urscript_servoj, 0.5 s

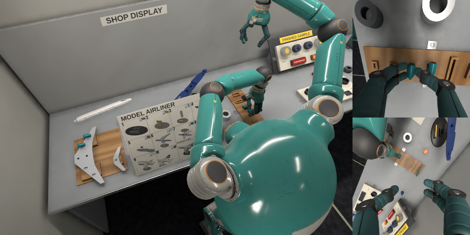R joints 118 74 -73 84 -67 112 -165, 460 -294 357, -1 0 -100, 90 43 -1, 52, tips 0 -35 146, 12 34 146, -12 34 146. L joints 113 -9 -84 61 -78 80 81, 306 -250 54, -5 1 -100, 98 -18 -5, 12, tips 0 15 145, 12 -14 147, -12 -14 146. Torso joints 474. Base. Camera -129 414 930, 54 -27 -80, -49 -87 -3
servoj([2.0550, 1.2968, -1.2800, 1.4647, -1.1751, 1.9614, -2.8774]) # right
rq_move(150) # right
set_thumb([0.000, -0.035, 0.146]) # right
set_index([0.012, 0.034, 0.146]) # right
set_middle([-0.012, 0.034, 0.146]) # right
servoj([1.9663, -0.1560, -1.4594, 1.0686, -1.3614, 1.3920, 1.4109]) # left
rq_move(232) # left
set_thumb([0.000, 0.015, 0.145]) # left
set_index([0.012, -0.014, 0.147]) # left
set_middle([-0.012, -0.014, 0.146]) # left
set_torso([0.474])
set_base([0.000, 0.000, 0.0000])

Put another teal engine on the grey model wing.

rq_move(151) # right
set_thumb([0.000, -0.034, 0.145]) # right
set_index([0.012, 0.034, 0.147]) # right
set_middle([-0.012, 0.034, 0.147]) # right
servoj([1.9803, -0.1312, -1.4455, 1.1003, -1.3522, 1.4046, 1.4213]) # left
rq_move(255) # left
set_thumb([0.000, 0.000, 0.138]) # left
set_index([0.012, -0.002, 0.142]) # left
set_middle([-0.012, -0.002, 0.142]) # left
